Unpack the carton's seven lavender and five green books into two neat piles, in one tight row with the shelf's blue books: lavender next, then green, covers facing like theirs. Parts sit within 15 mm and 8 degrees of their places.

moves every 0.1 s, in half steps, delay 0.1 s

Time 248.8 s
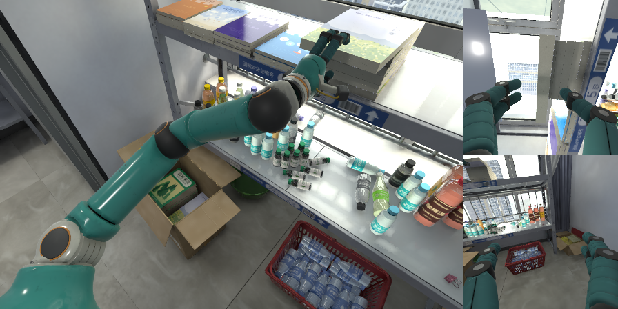C549 R498681167578507562562509422126t500425646i512574647m488574647e382695147 L551569373567503574498600498061t500540645i512462646m488462646e460612360

L500500498441496435500
L502500500434494425500e519520489
L502500498434494421500
L500498500434494421500
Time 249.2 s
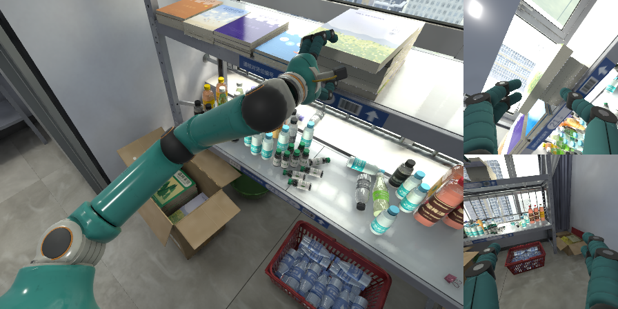C549 R498681167578507562561509422126t500425646i512574647m488574647e382695147 L549569371567506574539582458061t500540645i512462646m488462646e463615358

L500500500438494429500
L500500500447496439500
L504500504466498458500
L513498513487498483500e500500498
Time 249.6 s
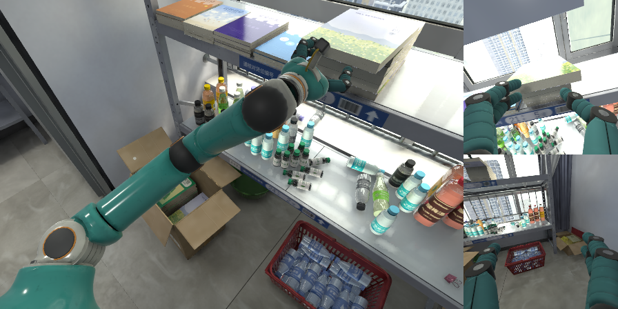C549 R498681167578507562561509422126t500425646i512574647m488574647e382695147 L549569371567505574572520434061t500540645i512462646m488462646e469622354

L519500523e498492500
L523498529
L530500533
L532500536500500500500
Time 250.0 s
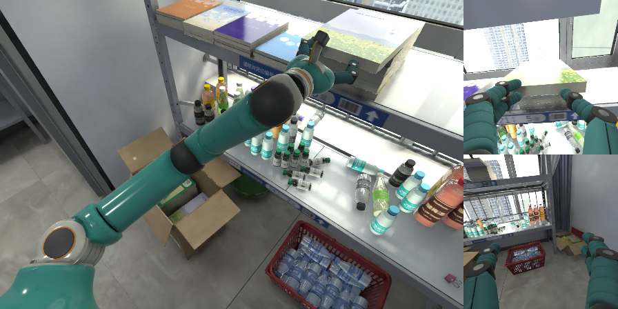C549 R498681167578507562562509422126t500425646i512574647m488574647e382695147 L553569376566505575573515434061t500540645i512462646m488462646e469621353

L534498538
L536500540
L534500538
L530500537
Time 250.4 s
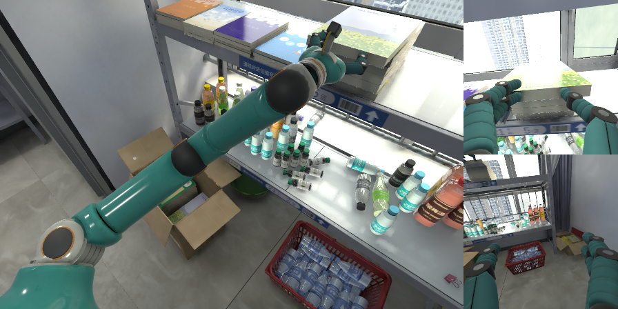C549 R498681167578507562561509422126t500425646i512574647m488574647e382695147 L561569384566505575573515434061t500540645i512462646m488462646e471618350

L528500533m500500501
L525500529
L523500527
L521500523
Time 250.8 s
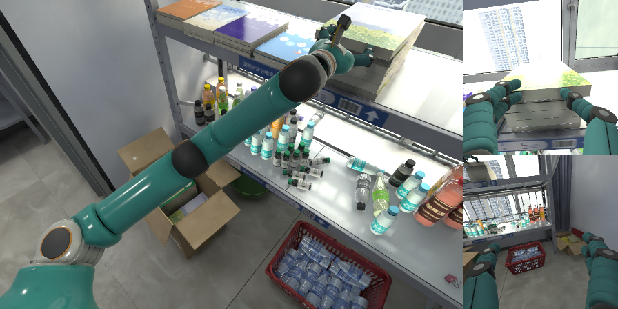C549 R498681167578507562561509422126t500425646i512574647m488574647e382695147 L567569391566505575573515434061t500540645i512462646m488462647e472615346

L513500515
hold
L487498485
L462498456
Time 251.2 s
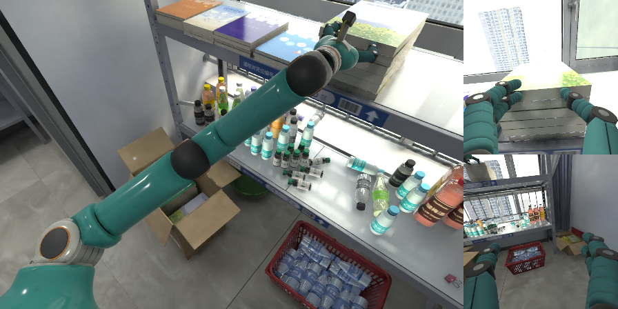C549 R498681167578507562561509422126t500425646i512574647m488574647e382695147 L570569394566505575573515434060t500540645i512462646m488462647e473612343

L447502439500502500500e480538547
L445512435498506502500
L455524442498508504500
L470532459503512510500
